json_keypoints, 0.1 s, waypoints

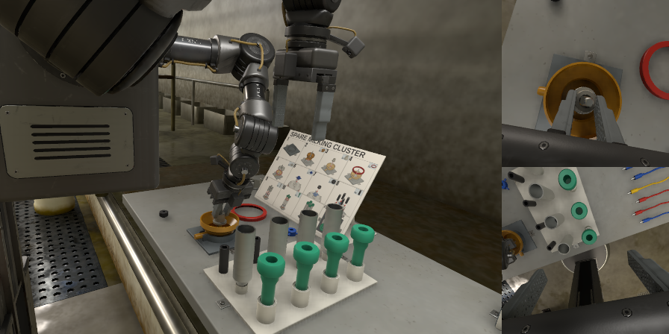R 373 -102 380, 0 0 -100, 0 -100 0, 110. L 377 223 73, -7 47 -88, 99 13 0, 25. Base. Camera 63 -543 460, 44 85 -29, 89 -44 7
{"right": {"points": [372.9, -102.4, 500.0, 372.9, -37.3, 380.0, 372.9, -167.3, 379.9]}, "left": {"points": [385.3, 167.4, 179.3, 399.7, 226.5, 73.4, 355.0, 220.5, 73.5]}, "base": [0.0, 0.0, 0.000]}

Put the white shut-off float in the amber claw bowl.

{"right": {"points": [373.0, -102.8, 498.7, 372.9, -37.8, 378.7, 372.8, -167.8, 378.7]}, "left": {"points": [384.1, 166.9, 141.5, 394.9, 225.5, 35.8, 358.7, 220.6, 35.6]}, "base": [0.1, 0.0, 0.000]}
